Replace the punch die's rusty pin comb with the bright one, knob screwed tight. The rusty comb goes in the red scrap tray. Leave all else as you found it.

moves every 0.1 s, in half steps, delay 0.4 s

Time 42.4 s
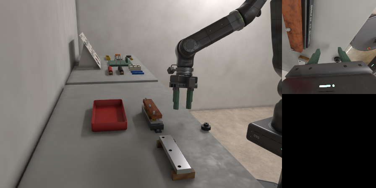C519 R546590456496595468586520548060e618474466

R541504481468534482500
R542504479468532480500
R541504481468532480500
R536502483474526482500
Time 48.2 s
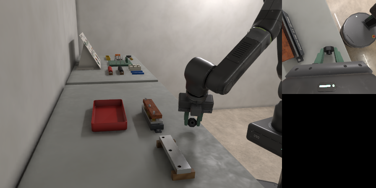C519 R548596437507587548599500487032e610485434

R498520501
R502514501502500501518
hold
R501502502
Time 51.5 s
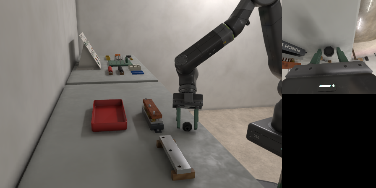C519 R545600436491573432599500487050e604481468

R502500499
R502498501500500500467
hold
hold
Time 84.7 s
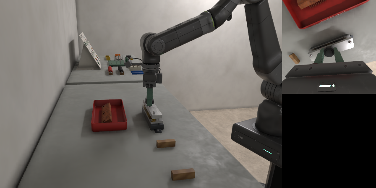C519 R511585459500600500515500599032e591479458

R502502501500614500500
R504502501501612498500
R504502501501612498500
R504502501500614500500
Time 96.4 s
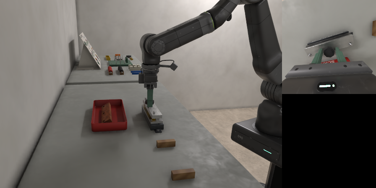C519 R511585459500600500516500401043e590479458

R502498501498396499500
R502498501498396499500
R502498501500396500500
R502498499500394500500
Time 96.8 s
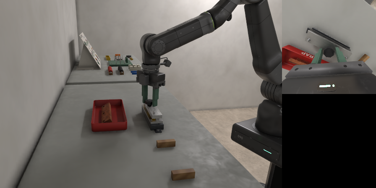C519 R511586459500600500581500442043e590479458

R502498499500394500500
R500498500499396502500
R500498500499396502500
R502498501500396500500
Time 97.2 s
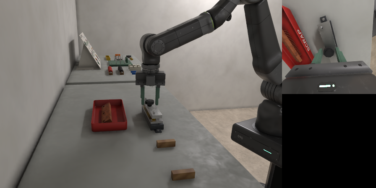C519 R511585459500600500599500517043e590479458

R502500499500402500500
R502500499500438500500
hold
hold
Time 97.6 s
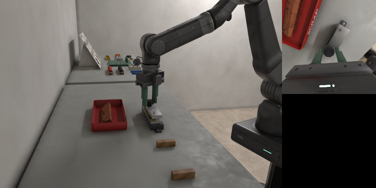C519 R511585459500600500558500582043e590479458

R502498501500500500477
hold
hold
hold
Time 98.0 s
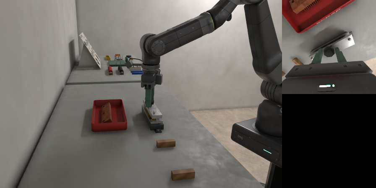C519 R511586459500600500524500597043e590479458

hold
hold
hold
hold
R502498501500546500500
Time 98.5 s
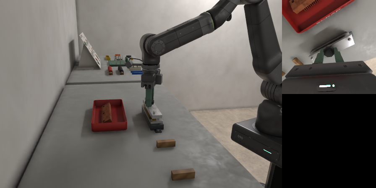C519 R511586459500600500524500597032e590479458

R502498501500594500500
R502498501500610500500
R502498501500612500500
R502498501502612501500
R502498501502612501500
R502498501500612500500
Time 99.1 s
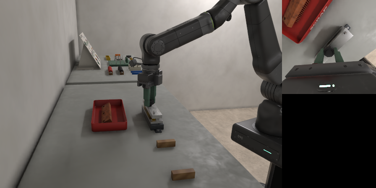C519 R511586459500600500571500570032e590479458

R504498501502612501500
R504498501502612501500
R504498501502612501500
R504498501502612501500
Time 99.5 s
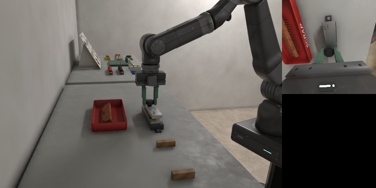C519 R511586459500600499600500494032e590479458

R504498501502612501500
R504498501502612499500
R504498501501612498500
R504498501502612499500
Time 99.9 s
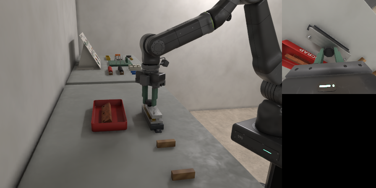C519 R511586459500600499562500422032e590479458

R504498499502612499500
R504498499501612498500
R504498499501612498500
R504498499501612498500
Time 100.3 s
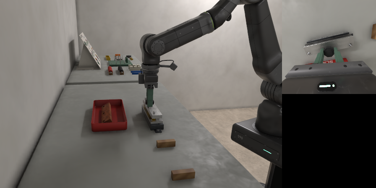C519 R511586459500600499484499401032e590479458

R504498499501612498500
R504498499501612498500
R504498499501612498500
R504498499501612498500
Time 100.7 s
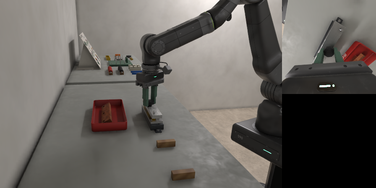C519 R511586459499600500416499446032e590479458

R504498499501608498500
R502498499501594498500
R502498499501574498511
R502498499500542500500
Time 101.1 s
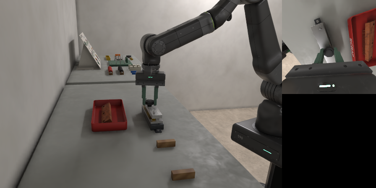C519 R511586459499600500404499527032e590479458

hold
R502498501501502498500
R502498501501494498500
R502500501500456500500
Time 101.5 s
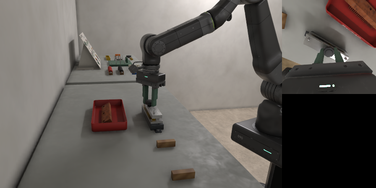C519 R511586459499600500431499573043e590479458

R502498499498416499500
R502498499498398499500
R502498501500396500500
R502498501500396500500
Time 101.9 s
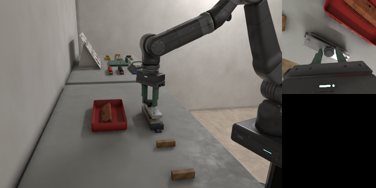C519 R511586459500600500423500563043e590479458

R502498501500396500500
R502500501500396500500
R502500499500394500500
R502498499500394500500
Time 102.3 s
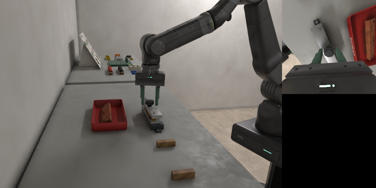C519 R511586459500600500400500492043e590479458

R502498501498396499500
R502498501498396499500
R502498501500396500500
R502498499500396500500
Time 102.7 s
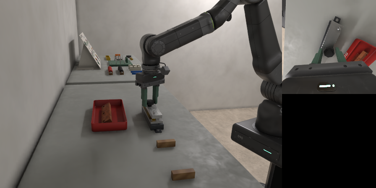C519 R511586459500600500436500423043e590479458

R502498499500396500500
R502498501500394500500
R502498501500394500500
R502498501500396500500
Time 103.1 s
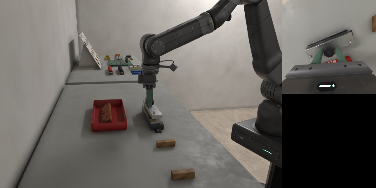C519 R511586459500600500508500400043e590479458

R502500499500396500500
R502500499500396500500
R502498501500396500500
R502498501498394499500
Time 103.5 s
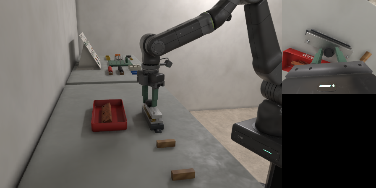C519 R511586459500600500576500435043e590479458

R502498501498394499500
R502498501499396502500
R502498499499404502500
R502498499500440500500
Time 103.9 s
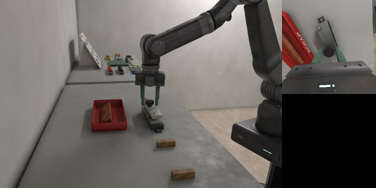C519 R511586459500600500600500508043e590479458

R502498501500478500500
R502498501
R502498501500500500477
hold
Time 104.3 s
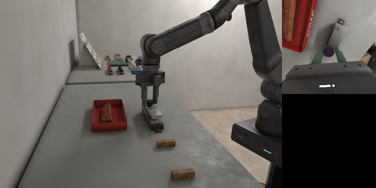C519 R511586459500600500574500567043e590479458

hold
hold
hold
hold
R504498499500508500500
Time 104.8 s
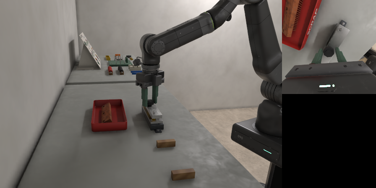C519 R511586459500600500573500568043e590479458

R504498499500546500500
R504498499500588500500
R504498499500608500500
R504500501500614500500
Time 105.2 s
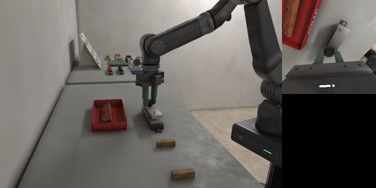C519 R511586459500600500575500567032e590479458

R504500501500614500500
R504500501502614501500
R504500499502614501500
R504500499502614501500
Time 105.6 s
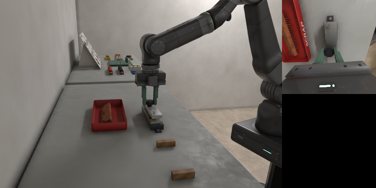C519 R511586459500600499600500500032e590479458

R504500499502612499500
R504500501501612498500
R504500501501614498500
R504500501502614499500
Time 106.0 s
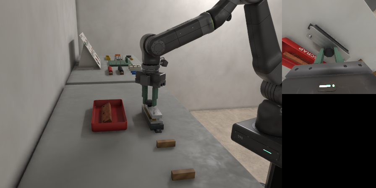C519 R511586459500600499567500425032e590479458

R504500499502612499500
R504498499501612498500
R504498501501612498500
R504500501501612498500
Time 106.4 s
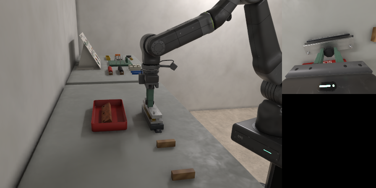C519 R511586459500600499489499401032e590479458

R504500501501612498500
R504500499501612498500
R504500499501612498500
R504500499501612498500
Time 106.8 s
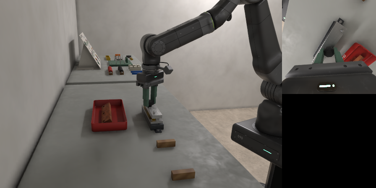C519 R511586459499600499419499442032e590479458

R504500501501612498500
R504500501501608498500
R504500501501594498500
R504498499500574500511
